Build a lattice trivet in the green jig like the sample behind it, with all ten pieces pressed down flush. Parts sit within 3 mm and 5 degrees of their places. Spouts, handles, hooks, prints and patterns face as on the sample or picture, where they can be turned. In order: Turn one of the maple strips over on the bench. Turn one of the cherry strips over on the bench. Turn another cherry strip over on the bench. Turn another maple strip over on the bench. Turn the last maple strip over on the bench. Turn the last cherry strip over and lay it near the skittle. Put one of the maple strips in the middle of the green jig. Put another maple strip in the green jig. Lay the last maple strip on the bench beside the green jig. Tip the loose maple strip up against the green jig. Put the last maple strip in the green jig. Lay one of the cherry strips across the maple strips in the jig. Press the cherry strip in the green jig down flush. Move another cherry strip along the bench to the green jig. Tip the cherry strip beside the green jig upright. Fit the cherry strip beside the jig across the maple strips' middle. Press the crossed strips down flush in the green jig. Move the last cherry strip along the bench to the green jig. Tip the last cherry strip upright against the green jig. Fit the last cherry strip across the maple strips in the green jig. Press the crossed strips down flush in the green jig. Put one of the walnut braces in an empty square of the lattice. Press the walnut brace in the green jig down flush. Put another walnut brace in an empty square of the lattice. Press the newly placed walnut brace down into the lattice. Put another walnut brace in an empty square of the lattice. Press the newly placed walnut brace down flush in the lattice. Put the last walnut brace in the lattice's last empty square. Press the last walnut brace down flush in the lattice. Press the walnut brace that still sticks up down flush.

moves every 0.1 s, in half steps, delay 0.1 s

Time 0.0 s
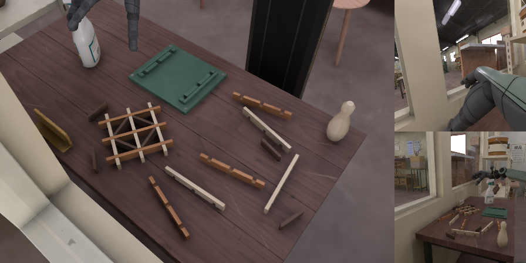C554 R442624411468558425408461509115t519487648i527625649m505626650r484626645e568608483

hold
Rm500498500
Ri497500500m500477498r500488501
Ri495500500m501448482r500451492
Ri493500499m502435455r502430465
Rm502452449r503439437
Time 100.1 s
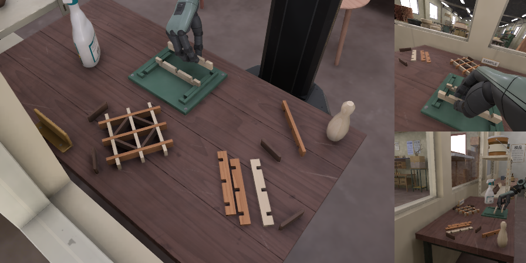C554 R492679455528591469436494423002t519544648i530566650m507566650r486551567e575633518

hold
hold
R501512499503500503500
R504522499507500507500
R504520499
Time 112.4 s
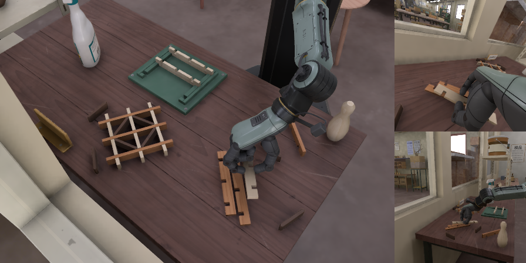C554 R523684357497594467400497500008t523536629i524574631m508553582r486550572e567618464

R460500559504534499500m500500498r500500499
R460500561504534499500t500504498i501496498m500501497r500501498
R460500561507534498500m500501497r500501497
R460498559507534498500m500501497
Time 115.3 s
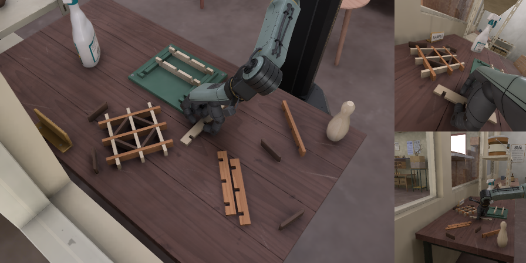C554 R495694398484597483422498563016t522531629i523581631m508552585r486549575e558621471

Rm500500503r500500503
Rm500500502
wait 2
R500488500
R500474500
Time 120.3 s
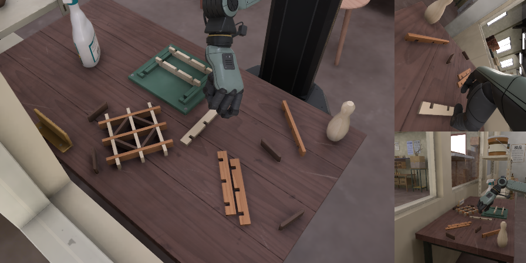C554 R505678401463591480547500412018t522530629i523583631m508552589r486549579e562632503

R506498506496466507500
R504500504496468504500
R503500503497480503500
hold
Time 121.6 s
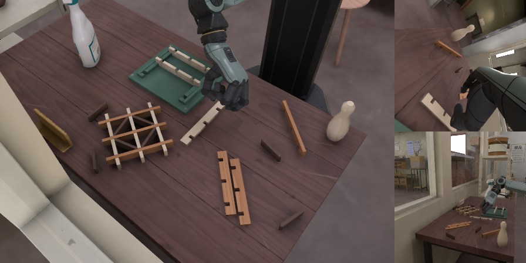C554 R508677402468587462577500436018t522530629i523583631m508552589r486549579e559631502

hold
hold
Rt505502501i500504502m500500501
Rt530517503i499521509m499499518r500499508
Rt552540494i501552507m497535554r498510540
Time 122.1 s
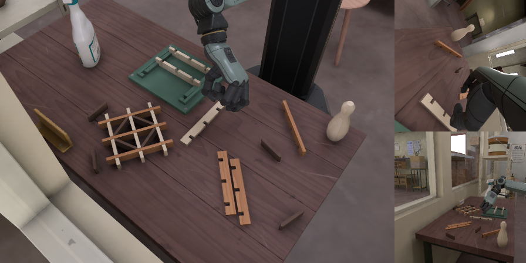C554 R508677402468587462577500436018t525531629i523585632m508552590r486549579e559631502

Rt554560478i507574490m497597552r494559563
Rt528569463i511564477m499622517r492611539
Rt496559463i511536478m501593484r493610500
Rt484537476i507514487m501540478
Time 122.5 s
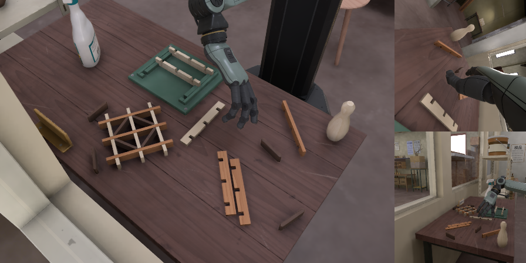C554 R508677402468587462577500436043t586599605i530664624m505657643r479628644e559631502

Rt488515491i501500501m500508493r499521485
Rt496494505i493473523m499477514r501493505
Rt494474515i488434536m499420519r503445522
Rt482458515i491404528m501385481r507395499
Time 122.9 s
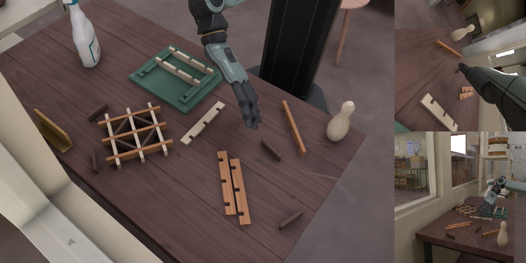C554 R508677402468587462577500436021t570619594i530656632m505663638r478662628e559631502

Rt467448504i496416510m503406450r508397454
Rt465453494i500452498m502455448r506438437
Rt477471493i501484497
R500500500t487485496i500497499m501497492
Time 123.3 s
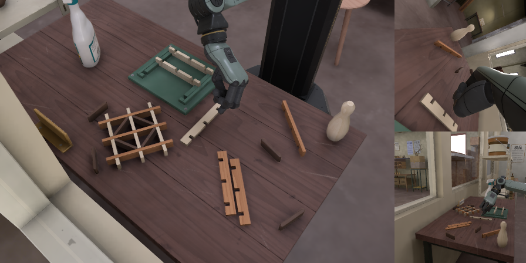C554 R508677402468587462577500436000t537561602i522564651m507553597r487549588e559631502

Rt495497497m500500494r500500496
R500506500t497498498i500495498
R500514500i501495499
R501526501i501495499m500500499
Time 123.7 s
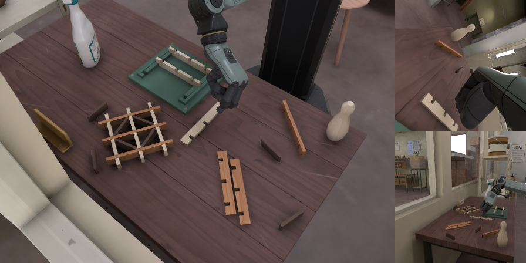C554 R508678402468587462577500436000t528554597i523560649m507553590r487548580e559631502

R501538501
R499542501i500499500
R497540503
R496532504
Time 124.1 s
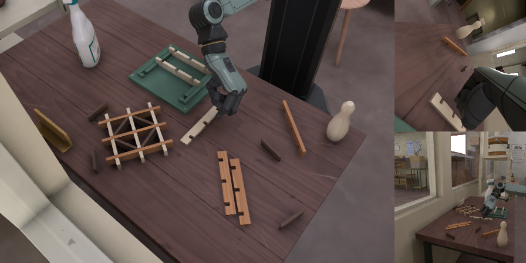C554 R508686402468587462577500436000t527553597i523557649m508553590r487548580e560631502

R496520504
R492508506
R489502509
R486502511
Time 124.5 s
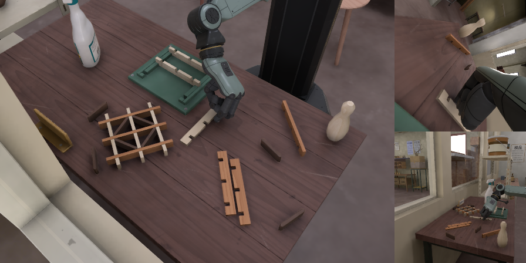C554 R507690404468587461577500436000t527553597i523558649m508553589r487548580e559631502

R486502511
R486502511
R487502513
R486502514
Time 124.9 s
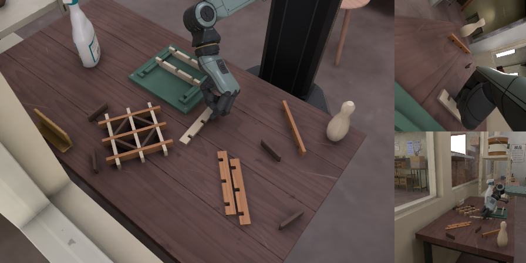C554 R504690406468587461577500436000t527553597i523558649m508553589r487548580e558631502

R485502513
R486502511
R486502511
R486502511i500498499
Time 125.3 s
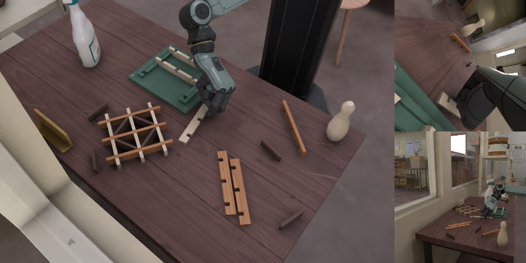C554 R501690408468587461577500436000t527553597i523558649m508553589r487548580e557631503

R486502511
R486502511i500497499
R486502511
R489502509
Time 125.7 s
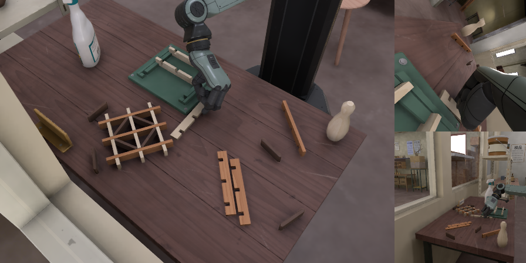C554 R498690411468587461577500436000t527553597i523558649m508553589r487548580e556631503

R493502504i500498499
hold
hold
Ri501496499
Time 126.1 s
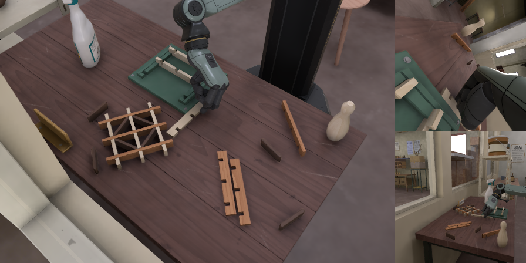C554 R497690411468587461577500436000t527553597i523559649m508553589r487548580e556630503

R497500503i501493498
R497498503i501495498
R497496500
R496494501
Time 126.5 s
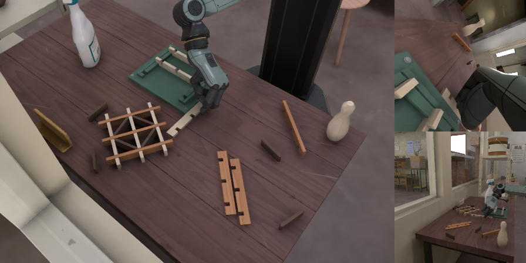C554 R497690412468587462577500436000t527553597i523559649m508553589r487548580e556630503

R496492504i500498499
R496492504i500499499
R496494504
R494494503i501492497
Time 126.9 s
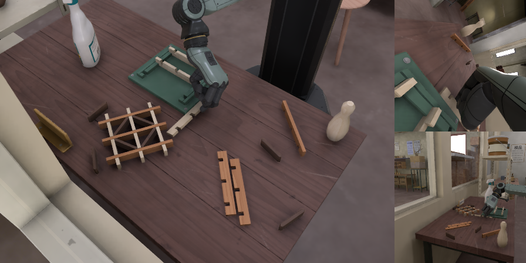C554 R497688412468587462577500436000t527553597i523561649m508553589r487548580e556630503

R494492503i502490496
R494492503i502488496
R493494504i502488496
R493498507i502488495
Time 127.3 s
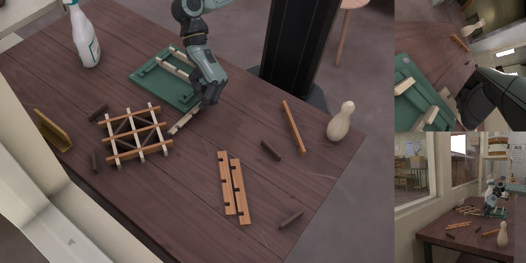C554 R496686412468587461577500436000t527553597i523558649m508553589r487548580e556630503

R493498507i502490496
R493500507i502489495
R493502507i502492496
R493502507
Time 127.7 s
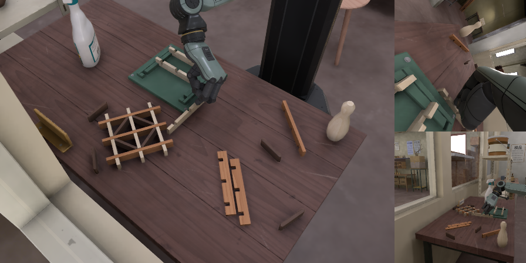C554 R495685413468587461577500436000t527553597i525548645m508553589r487548580e555630503

R494502506
R494504509i499493497
R494506511
R494504511i499490495
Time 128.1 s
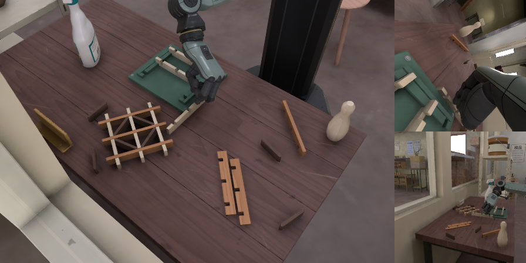C554 R494684413468587461577500436000t527553597i527551646m508553589r487548580e555630503

R496502507i499491496
R497498503i499493496
R497494500i502493496
R497486500i501494497
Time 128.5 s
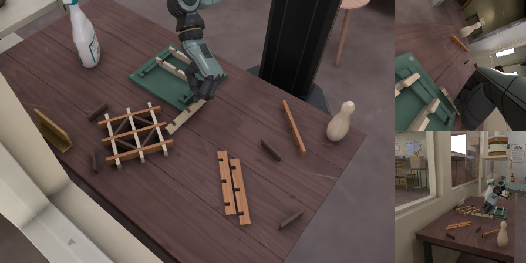C554 R493684415468587462577500436000t527552597i525548645m508553589r487548580e555630503

R500478500i498506503
R500470500i498508504
R500466500i499506503
R500470500i499504501
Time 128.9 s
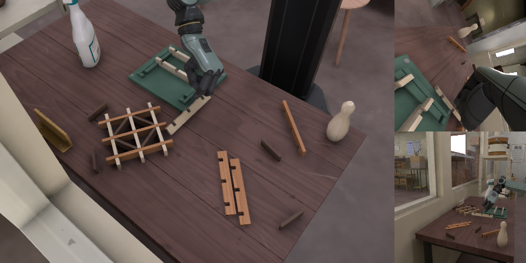C554 R493679415468587462577500436000t527552597i524553647m508553589r487548580e554630503

R500478500i499503501
R500488500
hold
hold
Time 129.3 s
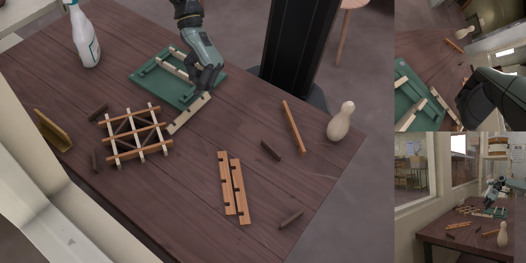C554 R493675415468587462577500436000t527553597i523558649m508553589r487548580e554630503

hold
R503506497
R508512494
R514524489
R517532486
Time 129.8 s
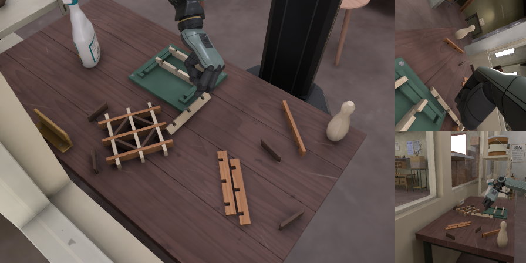C554 R494676414468587462577500436000t527553597i523558649m508553589r487548580e555630503

R520536486
R518534487
R510534493
R500532500
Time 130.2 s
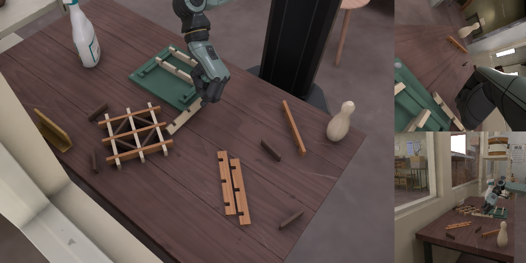C554 R498684411468587462577500436000t527553597i523558649m508553589r487548580e556631503

R493524504
R492514506
R492506506
R494504506
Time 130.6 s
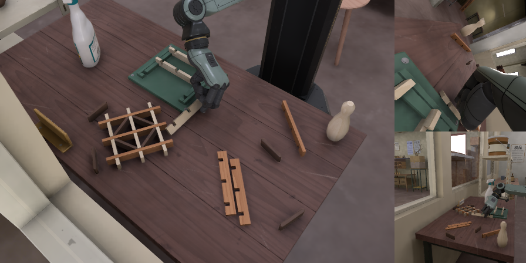C554 R497689411468587462577500436000t527553597i523558649m508553589r487548580e556630503

R494502506
R496500504
R496500504
R496502504
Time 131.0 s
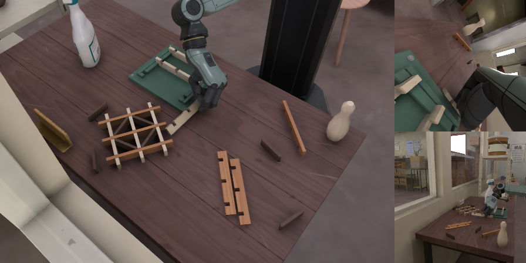C554 R496690413468587462577500436000t527553597i523558649m508553589r487548580e555630503

R497502503
R497502503
R494502503i500499500
hold
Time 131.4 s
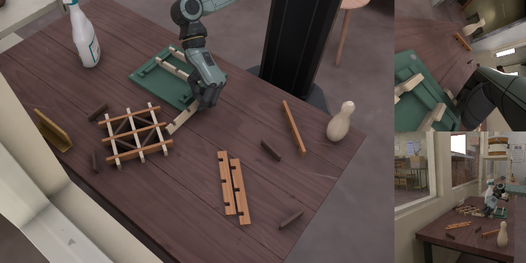C554 R495690413468587462577500436000t527553597i523558649m508553589r487548580e555630503

hold
R503502500
R506502497i500498499
R507498496
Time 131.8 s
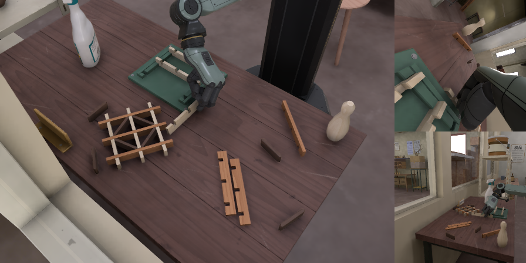C554 R495690413468587462577500436000t527553597i523558649m508553589r487548580e555630503

R507490496
R504480496i500499500
R501468499i500501501
R499458499
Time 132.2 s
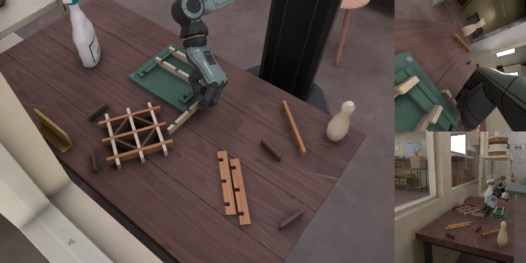C554 R496688413468587462577500436000t527553597i523557648m508553589r487548580e556630503

R497454500
R496456501
R497468503
R497480503
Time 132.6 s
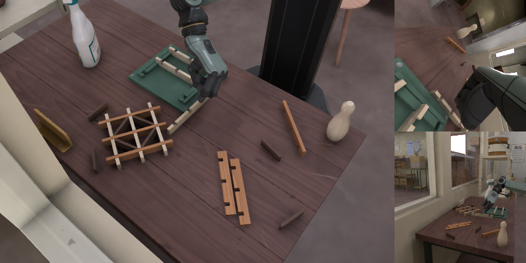C554 R496678413468587462577500436000t527553597i523557649m508553589r487548580e555630503

R497490500
hold
R500500500
hold
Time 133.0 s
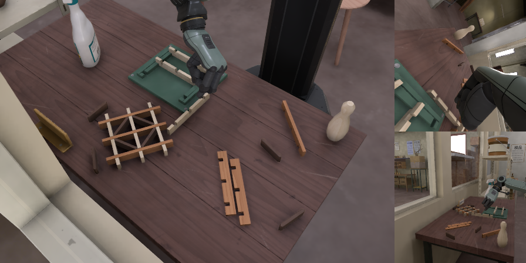C554 R495675413468587462577500436000t527553597i523557649m508553589r487548580e555630503

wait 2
Rt500500502i499504501m500500501
Rt499499519i498521505m500501514
Rt496480544i499541505m499512537
Rt493447549i503555501m499545554
Rt494440532i507549497m501569545
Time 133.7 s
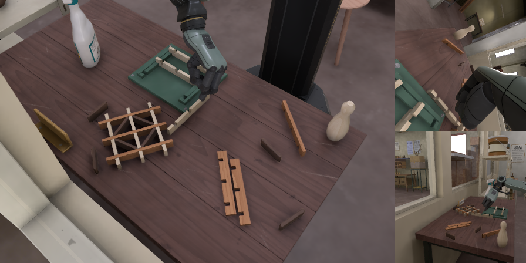C554 R495675413468587462577500436000t526551617i522575653m507553606r487548580e555630503

Rt497455509i505528496m502560522
Rt499478498i506517496m502530503
Rm501511499
Rm500504500
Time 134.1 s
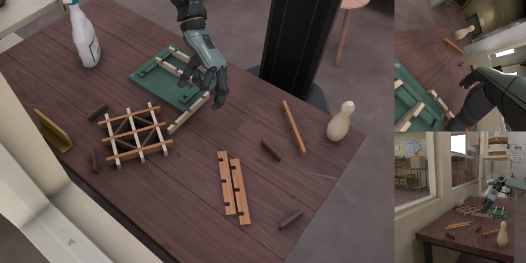C554 R495675413468587462577500436110t520491649i528618651m508622650r487548580e555630503

hold
Rt500503501i500497500m500494500
R497500497t500507501i500493500m500490500
R496500496t500510501i500491500m500488500
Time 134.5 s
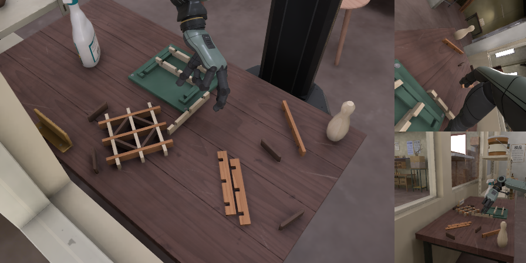C554 R495675413468587462577500436115t520488648i531622650m508624650r487548580e555630503

R494500494t500511500i500493499m500489500
R493500496t500511500i500493499m500489500
R493500496t500511500i500492500m500489500
R490500493t500511500i500490500m500489500
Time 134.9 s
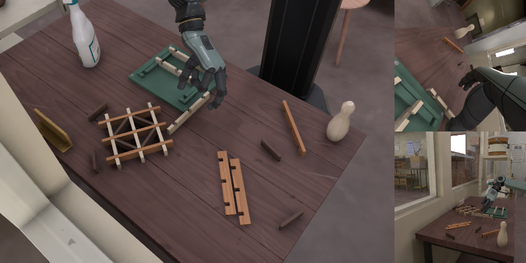C554 R494675412468587462577500436090t520501649i531611650m508609650r487548580e554630502

R486500489500500497500t500511500i500489500m500489500
R484502487t500510500i500489500m500489500
R484502487t500510500i500490500m500489500
R484500487500500497500t500510500i500490500m500489500
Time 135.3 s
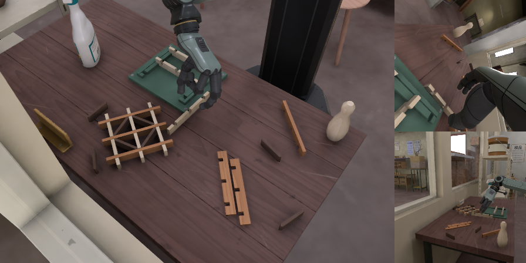C554 R491676410469587462577499436063t520514649i531598650m508595650r487548580e551629500

R484502487t500509500i500489500m500489500
R484504487501500496500t500509500i500489500m500489500
R486504489501498493500t500510500i500489500m500495500
R484506490501498493500t500510500i500494500m500495500
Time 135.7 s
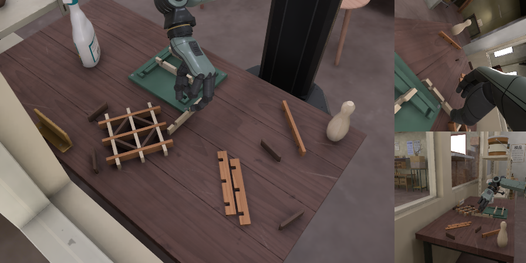C554 R488676407471588462577498436039t520525649i531585650m508582650r487548580e546627496

R483506489500500494500t500504500i500495500
R487504490501500496500t500504500
R494506494500500497500t500502499i500497499m500498499
R497506497t500507498i500496499m500496499r500500497
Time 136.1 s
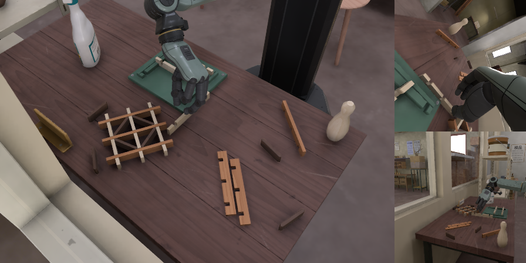C554 R485678405476590463577494437025t520533649i531577650m508577650r487548580e541624493

R499506499t499500500i500499500m500499500r499500500
R499506499t500500501i500501500m500501500r500500501
R500508500t500498501
Ri500501500m500501500
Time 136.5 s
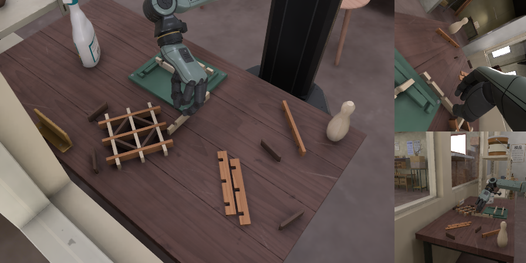C554 R484679404476590462577494437020t519536649i531575650m508575650r486548579e540624492

R500502500
hold
hold
R500506500
R500516500
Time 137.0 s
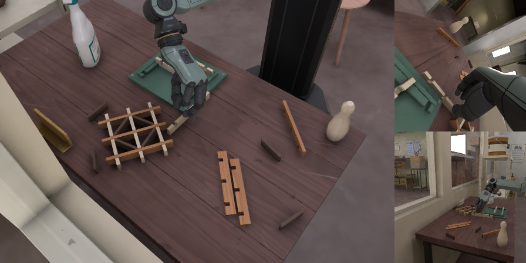C554 R484680404476590462577494437021t519536649i531576650m508576649r487548580e540624492

R500528500
R500536500
R500530500
R500520500
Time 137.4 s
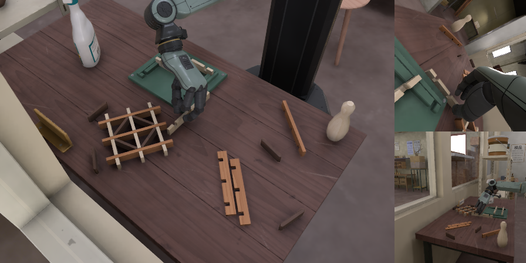C554 R484686404477590462577494437021t519536649i531576650m508576649r487548580e539624492

R501510501
hold
hold
hold
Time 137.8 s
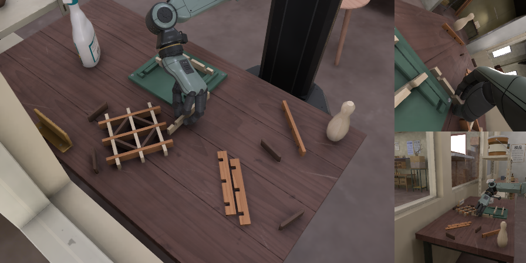C554 R484688404476590462577494437021t519536649i531576650m508576649r487548580e539623492

Rt500502500i500499500m500499500
R500502500t500505500i500495500m500496500
Rt500505500m500496500
Rt500505500i500495500m500496500
Rt500505500i500495500m500496500
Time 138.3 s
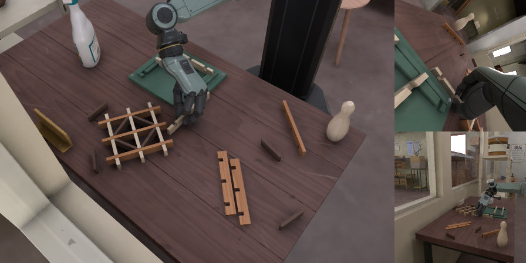C554 R484689404476590462577494437013t520540649i531572650m508573650r487548580e539623492

Rt500505500i500495500m500496500
Rt500505500i500495500m500495500
Rt500500499m500500501
Rt501512496i499495498m500496498r500500498
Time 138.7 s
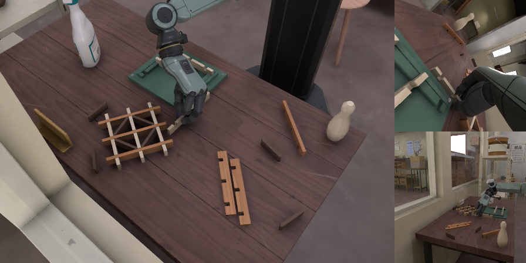C554 R484688404476590462577494437006t520543649i531568650m508569650r487548580e539623492

R500498500t502525490i498490495m499491494r500500496
R500488500t504533486i497486494m499485492
R500474500i497485494r500500496
R499456504501504499500r500500497
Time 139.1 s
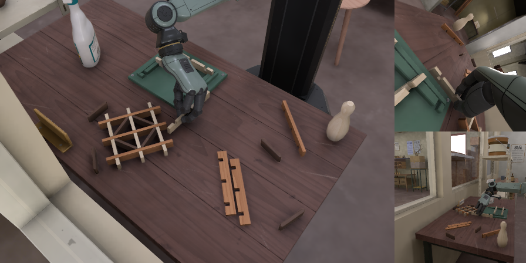C554 R484687404476590462577494437003t520546648i531567650m509568649r487549576e539624492

R496446510501512499500r500500497
R490456516500522500500r500500497
R488472519500532500500
R488482521500536500500r500501497
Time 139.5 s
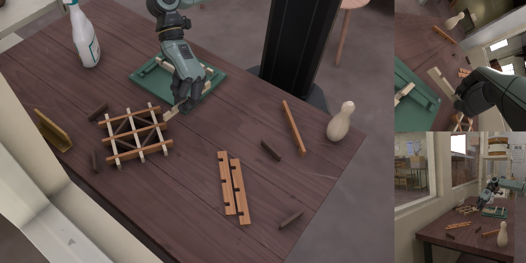C554 R482677407472590466569494428003t520546648i531567650m509568649r487549572e543625495

R488488524500536500500
R488492524500536500500r500501497
R486492523500536500500
R486494523500536500500r500501498
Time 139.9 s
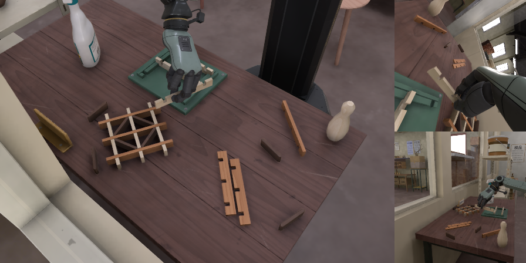C554 R479674413465590475546493411003t520546648i531567650m509568649r487550569e550629501

R486496523500536500500
R486498523501536501500
R486498523501536501500r499501499
R485498524500536500500
